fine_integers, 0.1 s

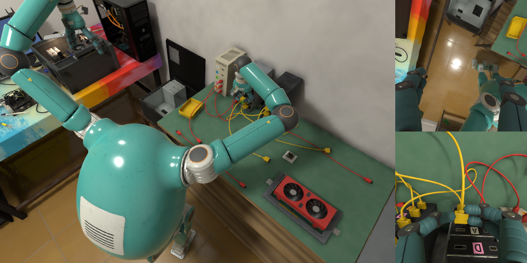R 574 -236 919, 15 -5 -99, 24 97 -1, 16, tips 0 -18 129, 12 13 129, -12 17 131. L 329 389 1221, 0 0 -100, 0 -100 0, 126, tips 0 75 145, 12 -74 147, -12 -74 147. Base. Camera -250 -402 1722, 55 28 -79, 41 -91 -4
57439,-23613,91936,3662,29669,-485,1564,0,-1779,12899,1152,1278,12883,-1151,1714,13117,32875,38890,122095,31409,1,13,12610,0,7514,14544,1151,-7407,14654,-1152,-7407,14654,0,0,0

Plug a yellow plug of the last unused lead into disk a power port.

59095,-24179,90437,3659,29638,-503,60,0,-1072,12590,1152,1153,12836,-1152,541,12601,32889,38917,122073,31413,7,6,12610,0,7514,14544,1152,-7407,14654,-1151,-7407,14654,6,0,1
